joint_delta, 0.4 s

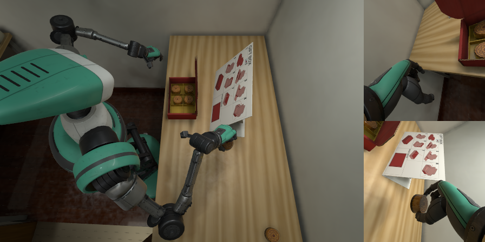R joints 24 48 -2 133 39 -90 -9, 478 -287 997, 27 -38 -89, 84 54 3, 35, tips 15 12 124, 15 79 125, 6 45 63, -10 42 56, -22 41 51. L joints 94 89 -102 134 41 -69 65, 423 344 887, -3 17 -99, -98 -20 0, 45, tips 15 -6 124, 15 -87 126, 6 -43 74, -9 -40 66, -22 -39 60. Torso joints 241. Base. Camera 220 -411 1758, 17 36 -92, 88 -48 -3

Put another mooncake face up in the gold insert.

R753475322568520296682485t501513499i501489498m500500500r500499501l501499501 L500500500500500500500499t500500500i500500500m500500500r500500500l500500500 B500500500
